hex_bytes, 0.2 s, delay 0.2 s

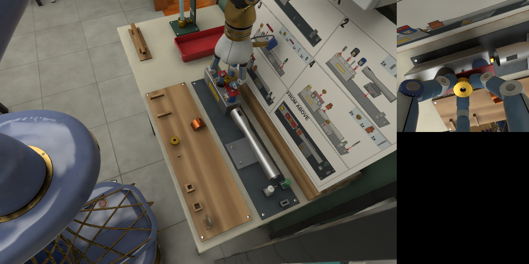R 92 493 453, 0 100 0, -42 0 -91, 20, tips 0 -18 146, 15 9 146, -15 9 146. Base. Camera 593, 2 87 50, 100 -2 0

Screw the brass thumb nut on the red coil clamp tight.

8008008007FD80B80DF7A800800800800800800800800800800800800
